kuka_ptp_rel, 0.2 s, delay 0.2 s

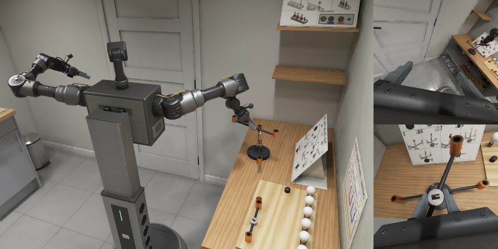R joints 102 48 -134 89 -77 -27 34, 526 -602 219, 12 -65 -75, -98 -18 0, 37. L joints 66 110 -46 112 -49 43 -92, 390 509 518, 59 -59 -56, -64 -76 13, 110. Torso joints 871. Base. Camera -1117 -815 1186, 80 33 -50, 35 -94 -5

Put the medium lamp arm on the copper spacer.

R: PTP_REL {A1 -0.10, A2 0.04, A3 -0.01, A4 -0.17, A5 0.19, A6 0.00, A7 -0.20}
R: GRIP(28.0)
L: PTP_REL {A1 -0.03, A2 -0.08, A3 0.15, A4 0.08, A5 -0.06, A6 -0.11, A7 0.12}
